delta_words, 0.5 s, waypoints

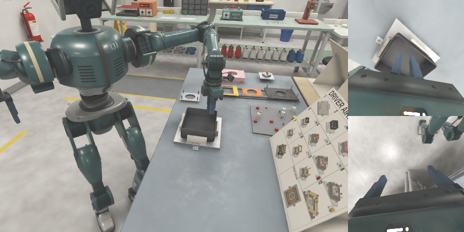R -502 369 487, 0 100 0, 67 0 74, 110. L 161 504 802, 1 100 -1, 22 -1 -97, 20. Base. Camera 604, 0 56 83, 100 -1 0

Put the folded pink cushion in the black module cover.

R away 1 tipaway 0 L away 1 tipaway 0 B464537486
